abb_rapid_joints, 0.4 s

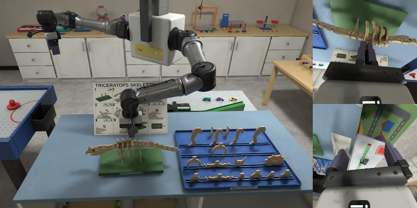R joints 106 68 -90 107 -80 102 -116, 463 -388 420, 0 0 -100, -40 -91 0, 94. L joints 83 43 -96 88 85 -79 -96, 574 260 190, -1 0 -100, 61 -79 -1, 5. Torso joints 452. Base. Camera 1126 765 813, -70 -47 -53, -56 83 0
T_ROB_R: MoveAbsJ [106.0,68.2,-89.7,107.5,-79.6,102.4,-115.7], vmax, fine, tool0;
T_ROB_R: g_MoveTo 94.0;
T_ROB_L: MoveAbsJ [82.9,43.1,-96.3,88.4,85.1,-79.1,-96.1], vmax, fine, tool0;
T_ROB_L: g_MoveTo 5.0;
Set_torso [451.8];
Set_base [0.0,0.0,0.0];

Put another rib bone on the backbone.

T_ROB_L: MoveAbsJ [82.6,43.0,-96.4,88.3,84.9,-78.8,-96.6], vmax, fine, tool0;
T_ROB_L: g_MoveTo 0.0;
Set_base [0.0,-0.1,0.0];
